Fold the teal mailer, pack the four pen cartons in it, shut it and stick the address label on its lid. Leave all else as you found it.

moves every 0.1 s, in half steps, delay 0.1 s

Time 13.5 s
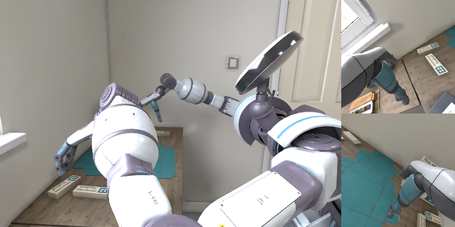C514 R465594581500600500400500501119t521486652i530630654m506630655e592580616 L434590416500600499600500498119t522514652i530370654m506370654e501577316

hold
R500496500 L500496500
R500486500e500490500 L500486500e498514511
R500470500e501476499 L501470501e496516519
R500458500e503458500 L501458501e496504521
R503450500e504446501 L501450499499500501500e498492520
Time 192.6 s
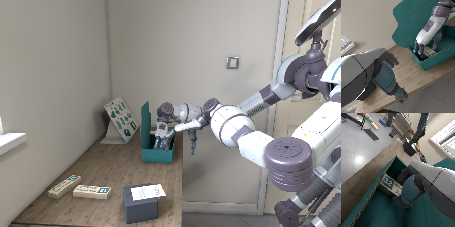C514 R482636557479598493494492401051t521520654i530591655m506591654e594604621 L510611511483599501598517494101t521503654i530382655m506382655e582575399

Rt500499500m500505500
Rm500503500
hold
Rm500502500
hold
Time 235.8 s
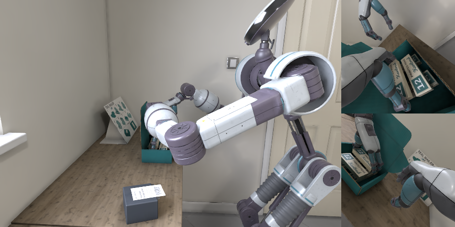C514 R490607621483599501406484471061t522517654i530599654m506599654e619610656 L475627567483598501495500400119t523527644i530365649m506367654e512574433

L501518501e500502500
hold
hold
Lt497499500i501503501m500510501
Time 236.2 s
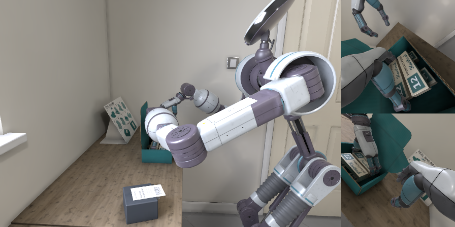C514 R490607621483599501406484471061t522517654i530599654m506599654e619610656 L475631568482598501495500400119t522527644i531365650m506368654e513576433

hold
Lt498499500i500502501m500505501
Lt501500500i499500500m500499500
Li499499500
Lt498501499i500499499m500499499
Lt499502499i500499499
L500500500t499502499i500499499m500500499
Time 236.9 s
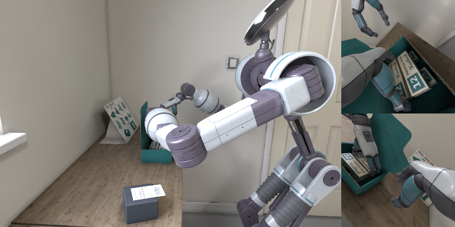C514 R490607621483599501406484471061t522517654i530599654m506599654e619610656 L475632568482598501495500400119t522528643i530363649m506365653e513576433

Lt499505498i500495496m500496497
Lt498509493i500490493m500491492
Lt500508491i500490493m500486489
Lt501504496m500488491
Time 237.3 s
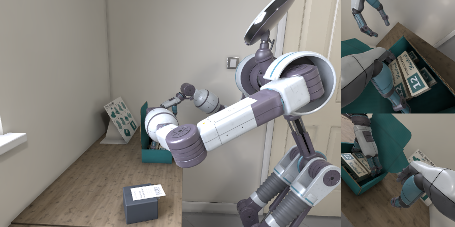C514 R490607621483599501406484471061t522517654i530599654m506599654e619610656 L475632568482598501495500400119t520536639i530356644m506359648e513576433

Lt501499501m500493495
Lt500499503i500499499
Lt500498503
Lt500497502
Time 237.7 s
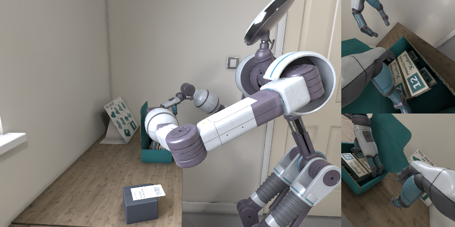C514 R490607621483599501406484471061t522517654i530599654m506599654e619610656 L475632568482598501495500400119t522537638i530352640m506350641e513576433

hold
hold
L500482500
L500464500i499499500
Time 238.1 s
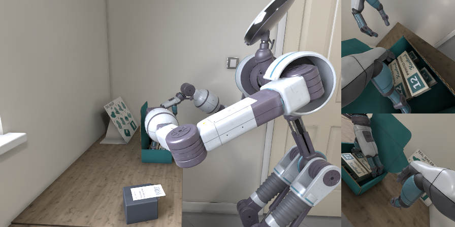C514 R490607621483599501406484471061t522517654i530599654m506599654e619610656 L475631568482598501495500400119t522534640i530351640m506350641e513576433

L500442500
L501438499
L499440499
L500454500
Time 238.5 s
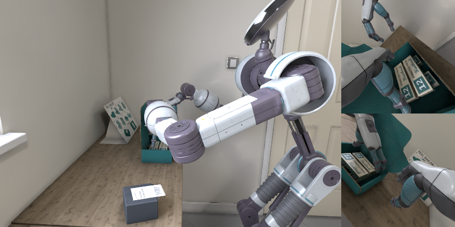C514 R490607621483599501406484471061t522517654i530599654m506599654e619610656 L475620567482598501495500400119t522534640i530350640m506350641e511572433

L500476500
L500490500
hold
hold
R500502500 L500502500
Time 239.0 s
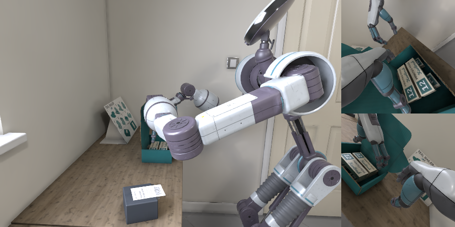C514 R490607621483599501406484471061t522517654i530599654m506599654e619610656 L475616567482598501495500400119t522534640i530350640m506350641e510569433

R500504500e505494494 L500504500e501490501
Re510488490 Le506480503
Re514480485 Le510474504
Re516480483 Le513476504
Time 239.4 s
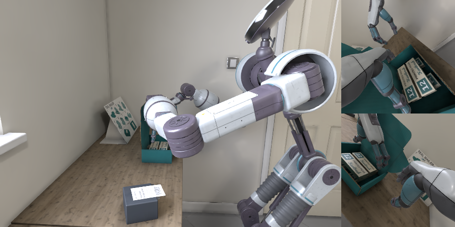C514 R490607621483599501406484471061t522517654i530599654m506599654e620609655 L475616567482598501495500400119t522534640i530350640m506350641e510567433

R500500500e514478483 L501502501e514474505
R500500500e512480484 L500500500e513476504
R500498500e508486491 L500500500e509482503
Re504494496 Le504492501
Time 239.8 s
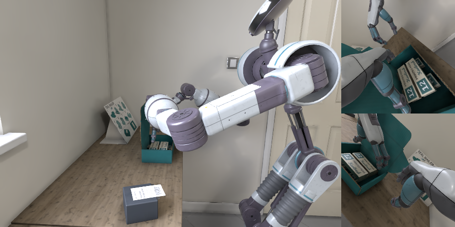C514 R490607621483599501406484471061t522517654i530599654m506599654e623605652 L475616567482598501495500400119t522534640i530350640m506350641e513562434

hold
hold
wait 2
R499500499 L499498499
R494500495 L496498496 B498500499
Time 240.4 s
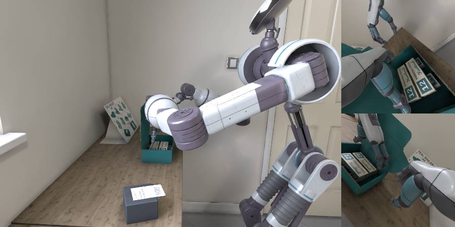C514 R490607621483599501406484471061t522517654i530599654m506599654e623604651 L475616567482598501495500400119t522534640i530350640m506350641e514561434

R488500489500498500500 L491500489500498500500 B497499497
R484498485 L488500483 B495498494
R477498481500496500500 L484500479500496500500 B494498492
R470498477 L477500475500496500500 B492497491
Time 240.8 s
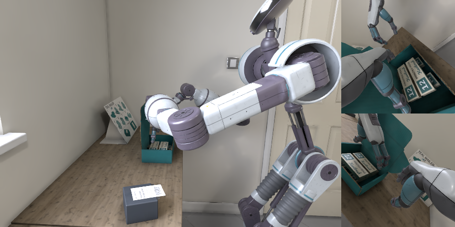C514 R490607620483599501406484471061t522517654i530599654m506599654e623604652 L475616567482598501495500400119t522534640i530350640m506350641e514561434

R465500470500496500500 L472500468500496500500 B490497489
R461498466500494500500 L469498463500496500500 B488496488
R458498463499494501500 L468498459500494500500 B487496486
R455498460499494501500 L465498456500492500500 B486495485
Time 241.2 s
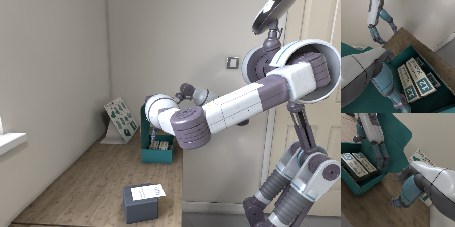C514 R490607620484599501406485470061t522517654i530599654m506599654e622604654 L475616567483598501494500400119t522534640i530350640m506350641e518560435

R451500456500494500500 L462500453500492500500 B486495483
R445500454500494500500e434510482 L459500450499494501500 B485495483
R442498451499492501500e431512477 L456500448499494501500 B484495482
R442500448499492501500 L456500448500492500500 B483495482
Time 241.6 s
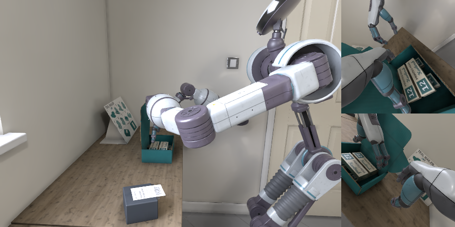C514 R490607621484599501406485471061t522517654i530599654m506599654e622605655 L475616567483598501495500400119t522534640i530350640m506350641e520560436

R443498449501492501500 L456500445500492500500e506488467 B483495481
R443500449501492501500 L456500448500492500500 B483495481
R442498451499492501500 L455498446500492500500 B483495481
R443500452499494501500 L457502449500492500500 B484494482
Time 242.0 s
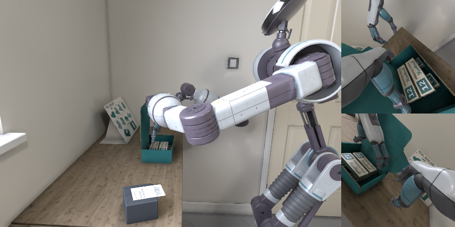C514 R490607621483599501406485470061t522517654i530599654m506599654e621606654 L475615567482598501495500400119t522534640i530350640m506350641e524558438

R445498454500494500500 L456500448500494500500 B484495483
R448500453500494500500 L459500453500494500500 B485495484
R451500456500494500500 L462500456500494500500 B486496484
R456500459500494503500 L465500456500494500500e504490476 B487495485
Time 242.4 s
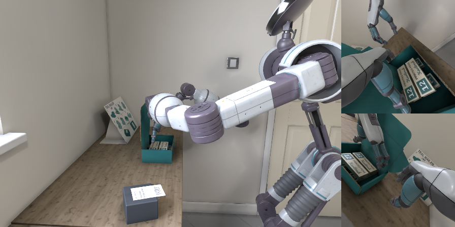C514 R490607621484599501406485471061t522517654i530599654m506599654e622607652 L476616567483599501495500400119t522534640i530350640m506350641e528557440

R458500466500494503500 L468500461500494500500 B488496487
R462500470500496500500 L471500467 B489496488
R468498473500496500500 L477500472499496501500 B491497490
R475500477500496500500 L479500475 B493498491
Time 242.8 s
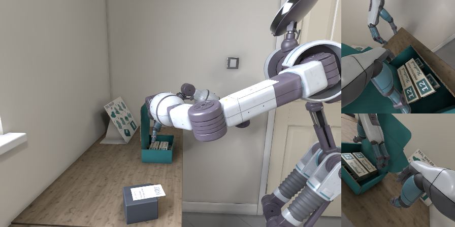C514 R491606621483599501406484471061t522517654i530599654m506599654e622607650 L476616568483599501494500400119t522534640i530350640m506350641e531556442

R480502484 L484500482500496500500 B494498494
R486500489 L487500488 B496499495
R491500495 L493502493
hold
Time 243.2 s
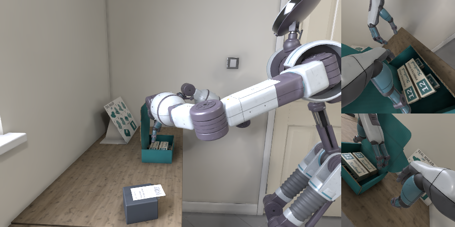C514 R491607621483599501406484471061t522517654i530599654m506599654e623607650 L476616568483599501495500400119t522534640i530350640m506350641e532556442

hold
R499502499
hold
hold
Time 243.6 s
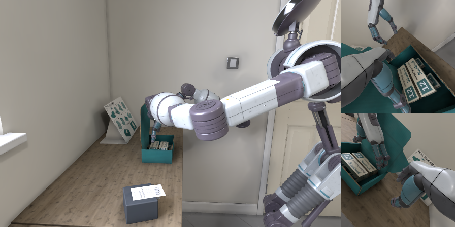C514 R490607621483599501406484471061t522517654i530599654m506599654e623607649 L475616568483599501495500400119t522534640i530350640m506350641e532556442

hold
hold
hold
Le509526505
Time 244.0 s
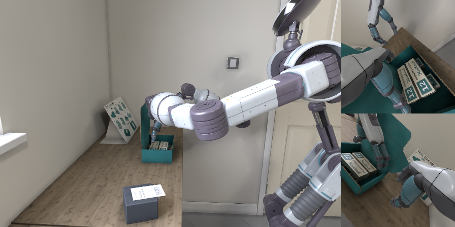C514 R490607621483599501406484471061t522517654i530599654m506599654e623607649 L476616568483598501495500400119t522534640i530350640m506350641e532556442

Le519554509
Le526574516
Le527574520
Le529572527
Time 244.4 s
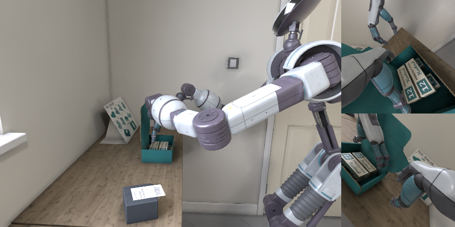C514 R490607621483599501406484471061t522517654i530599654m506599654e623607649 L476616568483599501495500400119t522534640i530350640m506350641e535565444

Le531570532
L500500503e532570536
Le532568539
Le534566543
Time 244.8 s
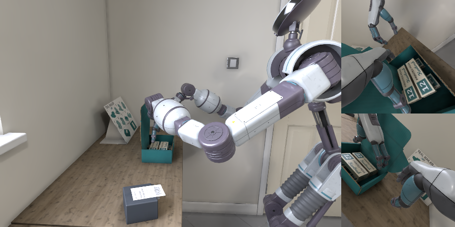C514 R490607621483599501406484471061t522517654i530599654m506599654e623607649 L476616568483599501495500400119t522534640i530350640m506350641e542579450

Le535564550
Le537560554
Le537556557
Le537552563
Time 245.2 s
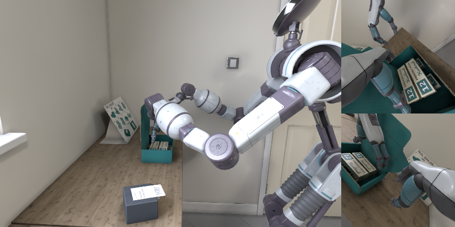C514 R490607621483599501406484471061t522517654i530599654m506599654e623607649 L475616568483599501495501400119t522534640i530350640m506350641e549592459

Le539550567
Le538546571
Le535536565
hold
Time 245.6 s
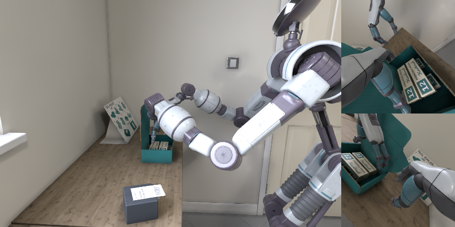C514 R490607621483599501406484471061t522517654i530599654m506599654e623607649 L476616568484599501495501400119t522534640i530350640m506350641e558604475

hold
hold
hold
hold
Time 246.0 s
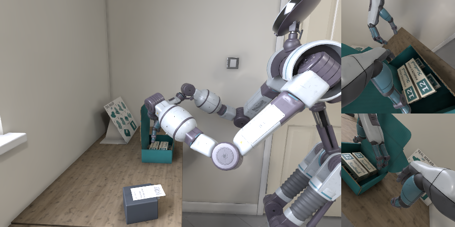C514 R490607621483599501406484471061t522517654i530599654m506599654e623607649 L476616568483599501495500400119t522534640i530350640m506350641e559604477

R497492497 L500496494t500502499i500501501m500501501
R494484492t500504500i500496500m500496500 L500494486501502501500t500498501i500504503m500504503e495496476
R490474493496500499500t500508500i500492500m500492500 L501490476t500494504i500508506m500508506e492492462
R489470500491502497500t500510500i500490500m500495500 L501490470502502504500t500490506i500510507m500510507e494492456
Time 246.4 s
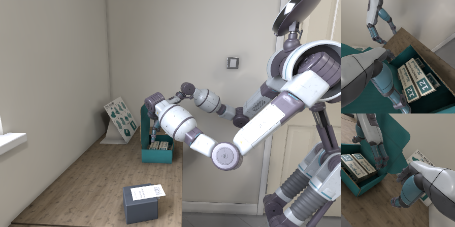C514 R489604620483599500406484471055t522520654i530596655m506595654e621606649 L476615565482598501494500400119t522533641i529354643m506353644e558604473

R485462508484504496500t499504500i500495500m500495500 L503488467503504506500t500491506i500511508m500511508e500496459
R483458512480506495500t499504500i500496500m500496500 L506488464503506506500t500494503i500511507m500511507e506502462
R483458512477506492500t500503499m500498500 L507486457503508508500t500496502i500512506m500512505
R483456509477506492500t501514497i500491498m500495499 L507482452503510511500t500495502i500512504m500512503
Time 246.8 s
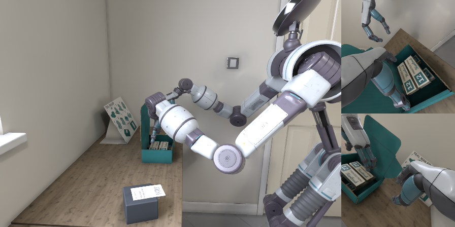C514 R487597621486599490404484476043t521526654i530589655m506590654e616604649 L476612559479598503491501400119t522523646i529365651m506365652e558603467

R482458505476506491500t500501500i500499500m499500500 L505482447506512514500t500493504i500512502m500511501
R483460501474506492500t500507499i500495499m500497499 L504484449506514514500t500492505m500509501
R483464498474506492500t499494501i500504501m500501500 L501488452506514514500t500491504i501507500m500509500
R483464495476506494500 L499486455508514515500t500490503i501507500m500510500
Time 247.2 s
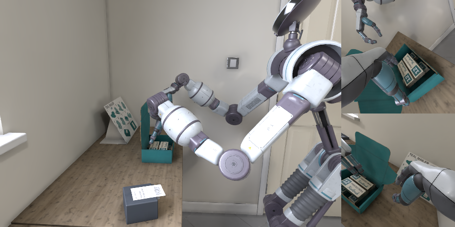C514 R483588621491595472402486483032t522533652i530584654m506587654e608600647 L477608548468594510481504402114t521514651i529380654m506380654e562605455

R480468492477506492500m500501501 L496490458508514515500t500489502i500510501m500511500
R477466489476508494500 L495490459506514517500t500490501i500511500m500511500
R478468485474508492500 L489488462506514517500t500490500i500511500m500511500
R477470487474506492500 L489490462505514515500t500490500i500511500m500511500
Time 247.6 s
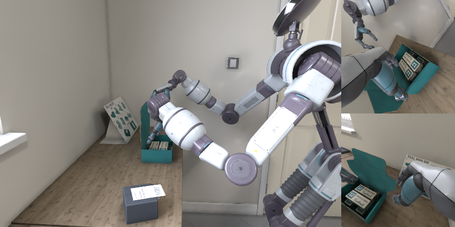C514 R479582619494590458401489489040t521528653i530588654m506589655e603599645 L476606541460590517472506404091t522503653i530391655m506392654e565605448

R474470481476506494500 L486490465506514517500t500490500i500505500m500505500
R473472480477506492500 L485490466506514517500t500489500i500505500m500505500
R472472477477506492500 L482492467508514515500t500489500i500503500e508500483
R471472475476506494500 L479490469508514515500t500501500i500501500m500501500
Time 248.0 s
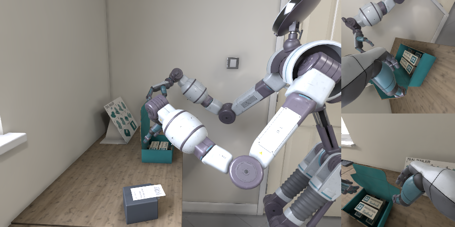C514 R475575614497582443400493495040t521528653i530588654m506588655e596597640 L473604535452584525462506408070t522490653i530400654m506400654e567605442

R468472473476508494500 L478492471506514517500t500493500i500508500m500504500
R467472468474508492500 L478490471506514517500t500499500i500501500m500501500
R466476466476506491500 L478490471505514515500t500496500
R466476463476506494500 L479490472505514515500t500497500i500499500
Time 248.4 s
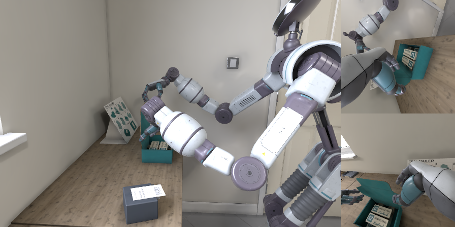C514 R468569608498571430400498501040t521528653i530588654m506588655e589595635 L468601529446577534452505412061t522485653i530404655m506403654e568604439

R472480460479506494500 L481490477506512514500i500499500m500499500
R476486458481506496500 L484494479506510514500
R485490461486504498500 L487494485503508511500
R492494465491504497500 L490496488503508508500
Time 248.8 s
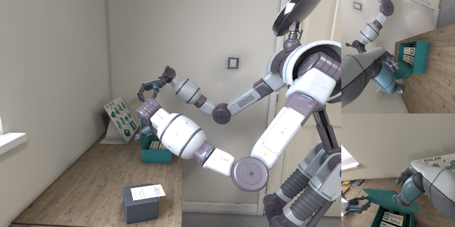C514 R462565599498560420400502504040t521528653i530588654m506588655e584595628 L464599525442570542444503417060t522483653i530402655m506402654e568603436

R498498470494502497500 L491494489503506506500
R501500476 L494498489502504504500
R501502487
hold
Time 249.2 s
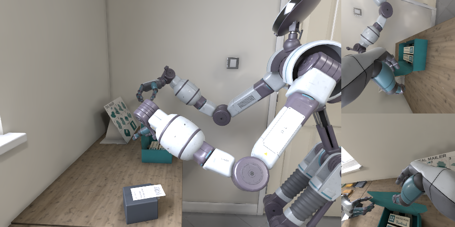C514 R462564593498558418400504505040t521528653i530588654m506588655e583596624 L463598523441567545441502419060t522483653i530402655m506402654e568603435

hold
hold
hold
R500504494t500502500i500499500m500498500
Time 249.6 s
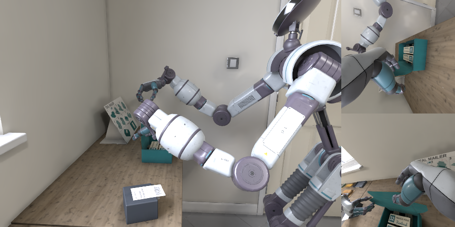C514 R462564594498558418400504505040t521528653i530588654m506588655e583596624 L463598523441567545441502419060t522483653i530402655m506402654e568603435

R501508487t500505500i500496500m500495500
R501512482499500501500m500495500
R501514482t500504500i500496500m500495500
R502516480t500504500i500496500m500495500
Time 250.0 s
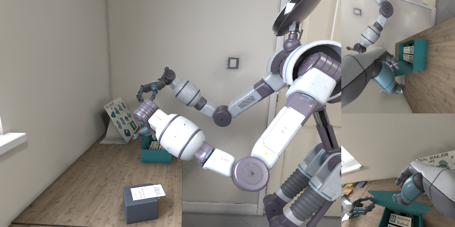C514 R462567591498557418400503505031t521533653i530584654m506583655e584598622 L463599523441567545441502419060t522483653i530402655m506402654e568603435

R502514480i500496500m500495500e510510501
R501514479t500503500i500496500m500495500e513506510
R501514482501500501500t500503500i500495500m500495500e513504512
R501514482500500503500t500504500m500495500e511508502
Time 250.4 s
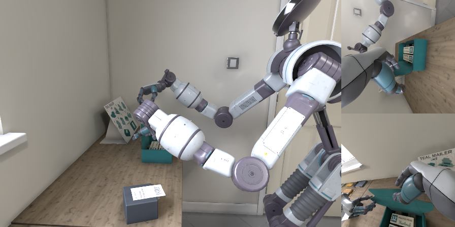C514 R462569587498557418400503505023t521536653i530580654m506578655e586599623 L463598523441567545441502419060t522483653i530402655m506402654e568603435

R502516480t500504500i500495500m500495500
R502516480t500504500i500495500m500495500
R501512482t500504500i500495500m500495500
R501512484t500504500i500495500m500494500
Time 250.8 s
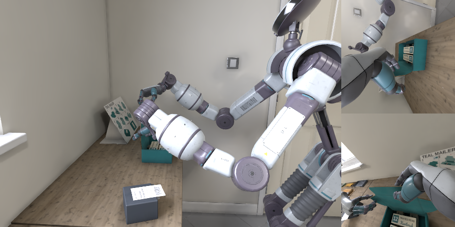C514 R463572583497557418400502505011t521541653i530573655m506571655e588602622 L463598523441567545441502419060t522483653i530402655m506402654e568603435

R501510484t500504500i500495500m500494500
Rt500504500i500495500m500495499
Rt500504500i500495500
Rt499500500i500499500m500499500
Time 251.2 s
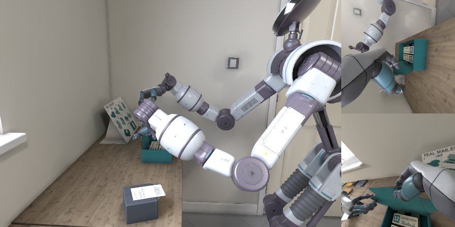C514 R463574581497557418400502505002t522544653i530568655m506566655e588603621 L463599523441567545441502419060t522483653i530402655m506402654e568603435

Rt501512496i500493497m500495498
Rt503525490i499485493m500491495
R500502500500500508500t504534485i499479490m501487493
R500502500502500521500t504532485i499481490
R497504500502500532500t504532485i499480490m501487493
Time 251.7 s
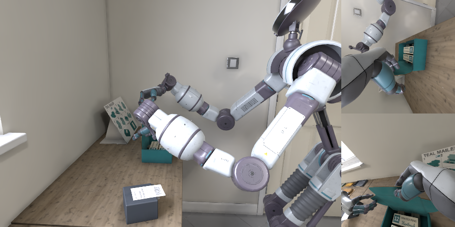C514 R463574581496557418400500505000t521547652i529565654m506565654e589603620 L463599523441567545441502419060t522483653i530402655m506402654e568603435

R493504499501500540500m500488494e535526503
R489508500501500542500i492482491e537522513
R486514503501500542500i494480490
R483520503501500542500
